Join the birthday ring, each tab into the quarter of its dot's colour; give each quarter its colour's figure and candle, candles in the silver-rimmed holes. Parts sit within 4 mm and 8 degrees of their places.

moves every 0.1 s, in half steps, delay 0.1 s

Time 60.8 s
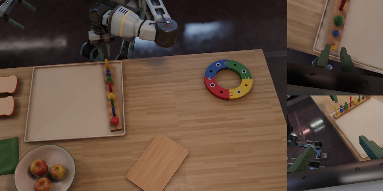C558 R358812545579556475471498404110e300830616 L446838511505595470402499482025e516792504

hold
hold
L500508500
L500518500
L500536500
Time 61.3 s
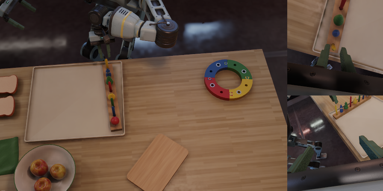C558 R358812545579555475471498404110e300830616 L446839511505595470402499482025e516793504

L502550499
L500556500
L501552502
L501540502
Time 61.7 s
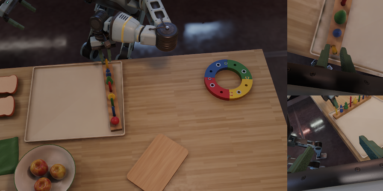C558 R358812545579555475471498404110e300830616 L446849511505595470402499481025e516798504

L500526500
hold
hold
L500500500
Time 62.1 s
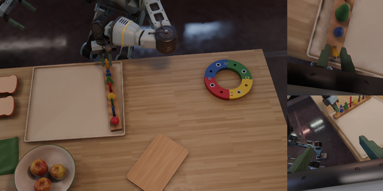C558 R358812545579556475471498404110e300830616 L446855511505595470402499481025e516802504

L500500500500500500482
hold
hold
hold
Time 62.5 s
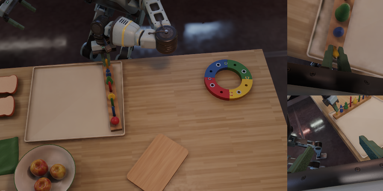C558 R358812545579555475471498404110e300830616 L446855511505595470402499481011e516802504

hold
L500500500500500500495
L500492500
L500478500e500482500
L502464499e503474501
L505452497e506472503
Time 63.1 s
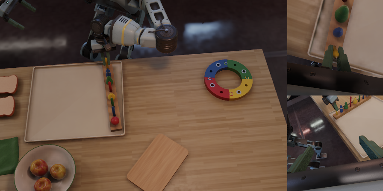C558 R358812545579555475471498404110e300830616 L446852511505595470402499482011e516800504

L524452489500498500500e527474512
L553460475500492500500
L578470464500488500500
L595482457500486500500
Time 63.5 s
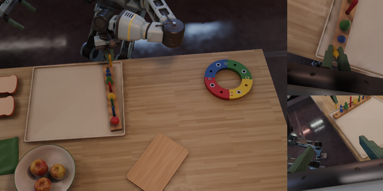C558 R358812545579555475471498404110e300829616 L454843507506595470402499478011e523795506

L602488453500486500500
L604494452499486498500
L604496452499486498500
L602498453499486498500
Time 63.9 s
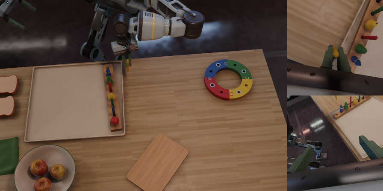C558 R358812545579555475471498404110e300830616 L476840497509595471405499468011e544797520

L603500454500486500500
L602500457500486500500
L606500460499486498500
L606500464499486498500
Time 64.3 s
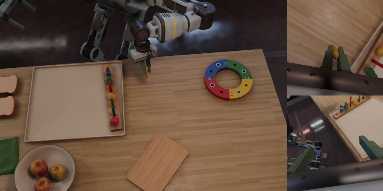C558 R358812545579555475471498404110e300830616 L498840487512595472409499458011e558799535

L608500468500484500500
L607500470500484500500e528508555
Re501504497 L611500473499486498500e524510551
L611498477499486498500e521508546
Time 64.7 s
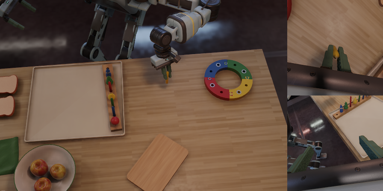C558 R358812545579555475471498404110e300830616 L522840480515595473414499448011e566799548

L611498482498486501500e517506543
L610502485500486500500
L611502489499484498500
L612500491499484498500
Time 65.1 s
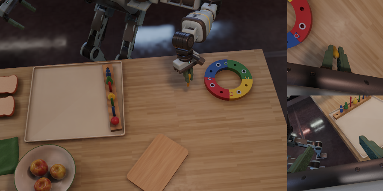C558 R358812545579555475471498404110e300830616 L546840477517595475420499440011e569801557

L613498494500486500500
L613500497500486500500e505506518
L612502500499486498500e503508510
L614504499499486498500
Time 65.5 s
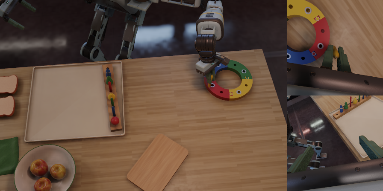C558 R358812545579555475471498404110e300830616 L571841476520595477427498431011e571801563

L612508500499486498500
L611512498499486498500
L599520498499488498500
L579530498500490500500
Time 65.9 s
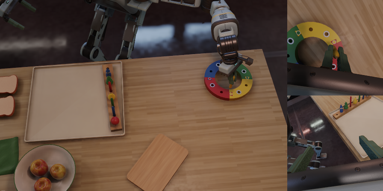C558 R358812545579555475471498404110e300830616 L595843476522595479435498424011e571801563

L552534499500492500500e498506488
L522532499e499510494
L503524498499500498500
hold
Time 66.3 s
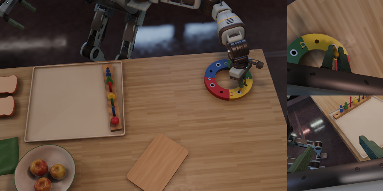C558 R358812545579556475471498404110e300830616 L604850476523595480438498421011e570802560

hold
L500500500
hold
L500502500
L501504502
L501506502
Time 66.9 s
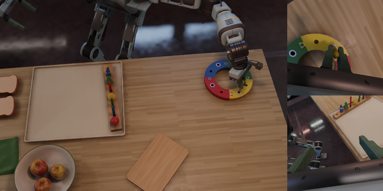C558 R358812545579555475471498404110e300830616 L604851475524595480438498421011e570802560

L498510501
L498512501
L500510500
L500510500
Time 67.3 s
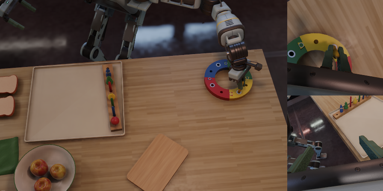C558 R358812545579555475471498404110e300830616 L604853476524595480438499421011e570802561

L500512500
L500514500
L502514499
L502514499
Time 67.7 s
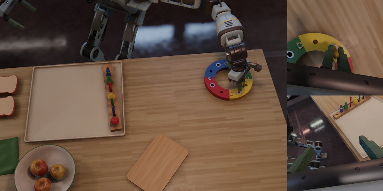C558 R358812545579555475471498404110e300830616 L604855476524595479438498421011e570802561

L502514499
L502514499
L502512499
hold
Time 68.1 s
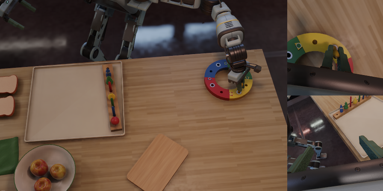C558 R358812545579555475471498404110e300830616 L604856476524595479438498421011e570802560

hold
L502506499
L502502499
hold
L502500499500500500514
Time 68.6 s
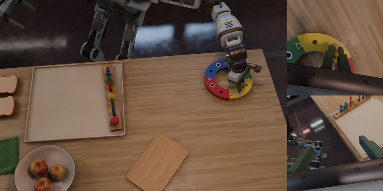C558 R358812545579555475471498404110e300830616 L604856476524595480438498421011e570802560

hold
L500500500
hold
L500498500
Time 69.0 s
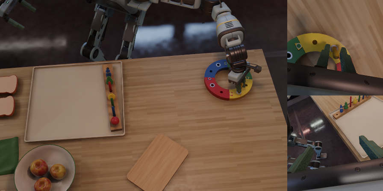C558 R358812545579555475471498404110e300830616 L604856476524595480438499421025e570802560

L500486500
L500468500
L493440499
L484418500500502500500
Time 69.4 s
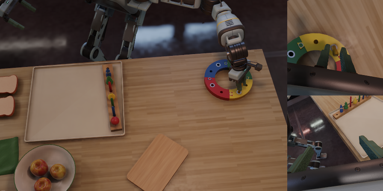C558 R358812545579555475471498404110e300830616 L604851476524595480438498421025e570801560

L463410500500508500500e501502502
L441416501500512500500
L419436502499514498500
L402460504499516498500
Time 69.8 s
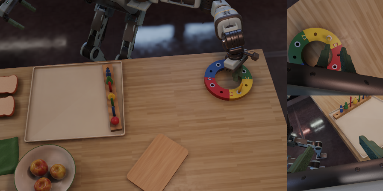C558 R358812545579555475471498404110e300830616 L594833476522595477433498426025e570801561

L392480503500518500500
L387496503500520500500e501504497
L386506501500520500500
L387508503500520500500
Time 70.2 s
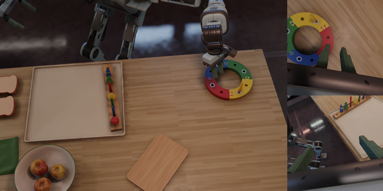C558 R358812545579556475471498404110e300830616 L571829477521594474424499435025e571801563

L385510507500520500500
L386508508498520501500
L387510510499520503500e495500478
L387510510500520500514e491502468
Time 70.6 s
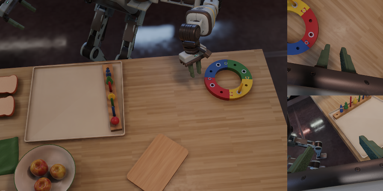C558 R358812545579556475471498404110e300830616 L547831478517594470415499447025e570800561

L388508512500520500500e489498463
L387508515500520500500e486496458
L389508518498520501500
L390508520498520501500
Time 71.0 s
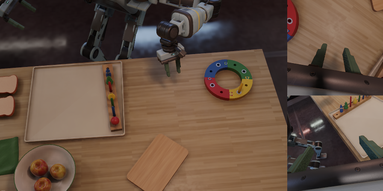C558 R358812545579556475471498404110e300830616 L522832481513594468408499460039e568800553

L390508520500520500500
L391508522500520500500
L390508524500520500500
L391508526498520501500
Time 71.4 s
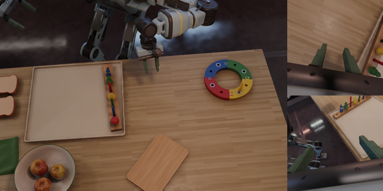C558 R358812545579556475471498404110e300830616 L499834486508593465403499475039e562798541

L389508527498520501500e446490427
Re501498502 L390508529500520500500e437486427
L391508531500520500500e427488426
L394510531498520501500e425492432
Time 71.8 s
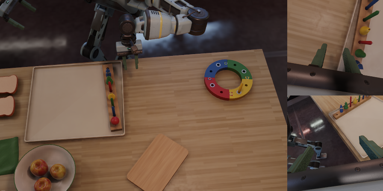C558 R358812545579556475471498404110e300829616 L475836492503593464401499489039e550796525

L397512532498520501500
L402516529498518501500
L423520522500514500500
L449522515501510502500
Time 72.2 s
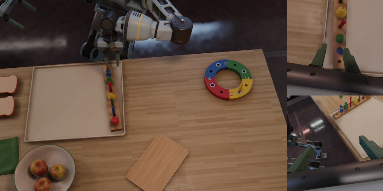C558 R358812545579556475471498404110e300830616 L453839498498593462400500503039e532795511

L475526509
L493526504
L500516500
hold
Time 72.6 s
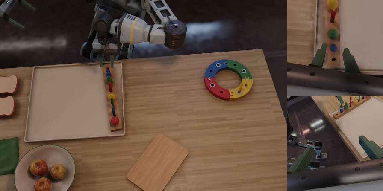C558 R358812545579556475471498404110e300830616 L448844500497593463400499506039e525798507

hold
hold
L500508500
L500520500
L500538500e498510501
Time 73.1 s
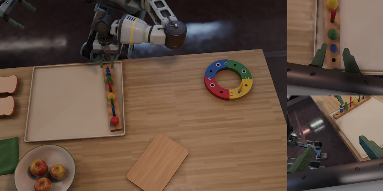C558 R358812545579555475471498404110e300830616 L448845500497593463400499506039e525799507

L498552501
L498556501
L500556500
L500542500
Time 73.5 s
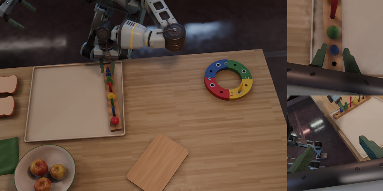C558 R358812545579555475471498404110e300830616 L448856500497593463400499506039e525802507

L500526500
L500512500
hold
hold
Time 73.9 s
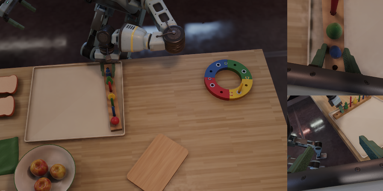C558 R358812545579555475471498404110e300830616 L448861499497593463400499506039e525806507

L500498500500500500480
hold
hold
hold
hold
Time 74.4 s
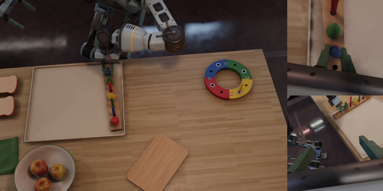C558 R358812545579555475471498404110e300830616 L448861499497593463400499506025e525806507

L500500500500500500492
L500498500
L500488500
L500474500
L503458498
L510448497499498498500e510470501
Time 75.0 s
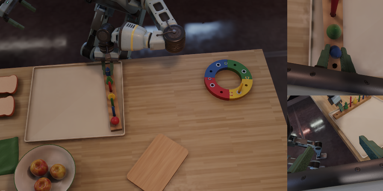C558 R358812545579555475471498404110e300830616 L448857499497593463400499506025e525805507

L533452489499492498500e530472513
L559464479500486500500e553480530
L584476470500482500500
L598484466500480500500
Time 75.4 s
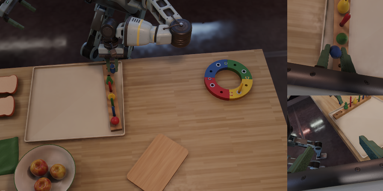C558 R358812545579555475471498404110e300830616 L457848496500593463400499499025e532799511

L602490466500478500500
L602496466500476500500
L605498467499476498500
L607500470499476498500
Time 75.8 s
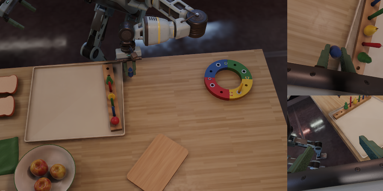C558 R358812545579555475471498404110e300830616 L479846489505593463402499482025e549800524

L606500478500478500500
L608500484500476500500
L608500493500476500500
L607500500499476498500
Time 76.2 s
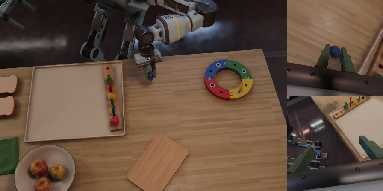C558 R358812545579555475471498404110e300830616 L503846485512593465406499465025e561800540

Re500502500 L610500508499476498500e535506579
L609500515500476500500
L606500521500476500500
L605500529500476500500
